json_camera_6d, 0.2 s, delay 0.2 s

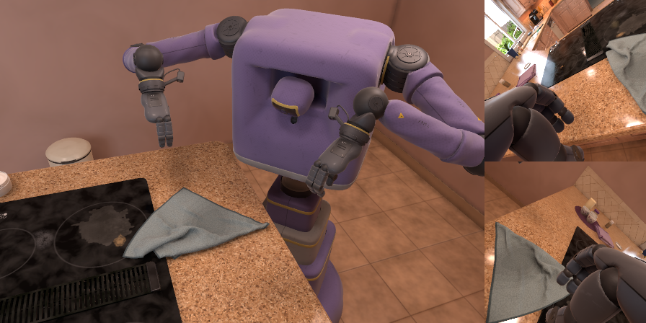R -202 -63 996, -3 82 57, 26 56 -79, 31, tips 17 17 106, 26 63 107, 7 63 107. L 184 53 859, -3 82 58, 71 -39 59, 29, tips 17 -18 105, 26 -63 106, 7 -63 106. Camera 732, 3 -81 -58
{"right": {"position": [-0.202, -0.063, 0.996], "rotation": [0.966, -0.124, 0.227, 0.257, 0.559, -0.788], "gripper": 0.031, "thumb": [0.017, 0.017, 0.106], "index": [0.026, 0.063, 0.107], "middle": [0.007, 0.063, 0.107]}, "left": {"position": [0.184, 0.053, 0.859], "rotation": [-0.706, -0.428, 0.565, 0.708, -0.390, 0.589], "gripper": 0.029, "thumb": [0.017, -0.018, 0.105], "index": [0.026, -0.063, 0.106], "middle": [0.007, -0.063, 0.106]}}

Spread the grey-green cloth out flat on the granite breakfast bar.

{"right": {"position": [-0.193, -0.042, 1.014], "rotation": [0.998, 0.057, -0.027, -0.055, 0.571, -0.819], "gripper": 0.031, "thumb": [0.017, 0.016, 0.106], "index": [0.026, 0.063, 0.106], "middle": [0.007, 0.063, 0.107]}, "left": {"position": [0.151, 0.067, 0.886], "rotation": [-0.398, -0.541, 0.741, 0.917, -0.208, 0.341], "gripper": 0.030, "thumb": [0.017, -0.017, 0.105], "index": [0.026, -0.063, 0.106], "middle": [0.007, -0.063, 0.106]}}
